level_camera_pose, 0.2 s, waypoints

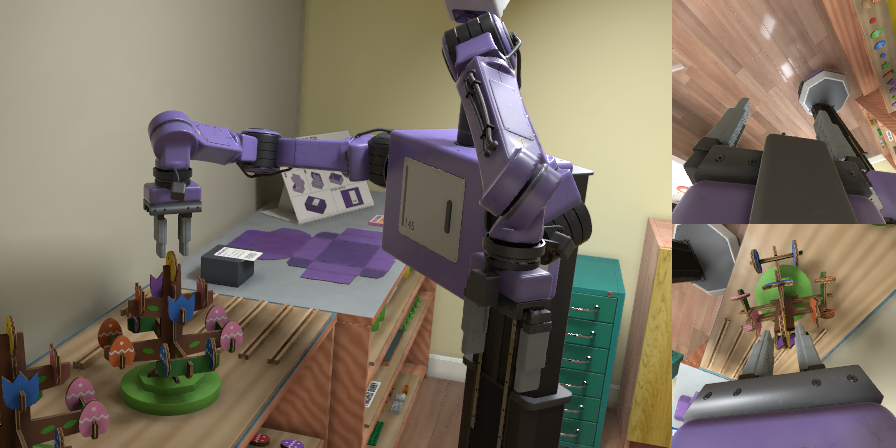R -273 478 1453, 0 100 0, -89 0 -46, 32. L 218 411 897, 0 100 0, -44 0 90, 94. Base. Camera 1560, 2 27 96, 100 -6 0
R432619613500600500411500454032 L554603474500600500456500590094 B500500500

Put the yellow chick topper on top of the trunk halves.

R434611616500600500411500454060
